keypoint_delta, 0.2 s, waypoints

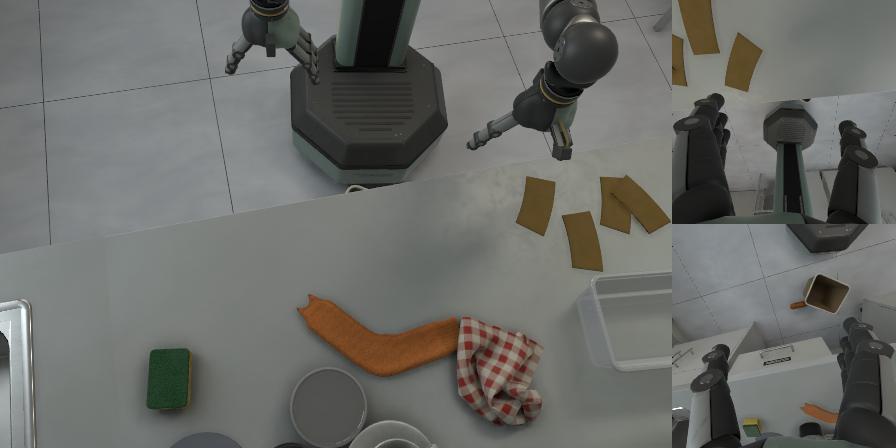R -53 817 616, 0 100 0, 100 0 5, 126, tips 0 -75 145, 23 74 147, 0 74 147, -23 74 147. L 368 799 470, 0 100 0, -100 0 -5, 126, tips 0 76 145, 23 -74 147, 0 -74 147, -23 -74 147. Base. Camera 1786, 7 93 36, 100 -7 0

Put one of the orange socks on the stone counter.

hold
